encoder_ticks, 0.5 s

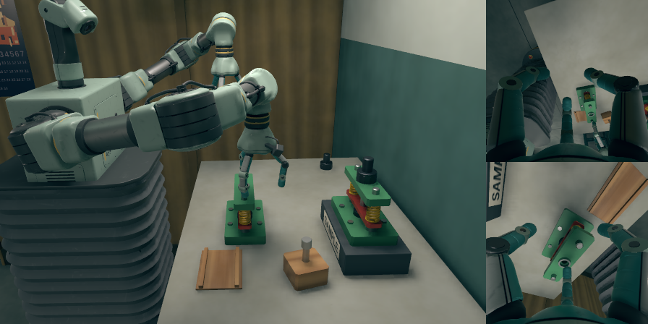R joints 105 26 -97 98 -111 107 37, 493 -98 170, 0 0 -100, -100 1 0, 104, tips 0 -60 146, 52 30 147, -52 30 146. L joints 117 58 -87 111 -120 140 20, 403 311 289, 0 0 -100, 96 29 0, 62, tips 0 39 146, 34 -19 146, -34 -20 147. Torso joints 352. Base. Camera 464 -913 563, -1 92 -38, 100 0 -3
3242,2347,949,3167,785,3266,2472,104,0,-60,146,52,30,147,-52,30,146,3384,2713,1057,3309,681,3635,2272,62,0,39,146,34,-19,146,-34,-20,147,352,0,0,2048

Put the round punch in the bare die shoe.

3250,2430,880,2996,792,3254,2209,104,0,-60,146,52,31,147,-52,31,146,3384,2714,1056,3309,681,3636,2271,62,0,39,146,34,-20,147,-34,-20,147,352,0,0,2048
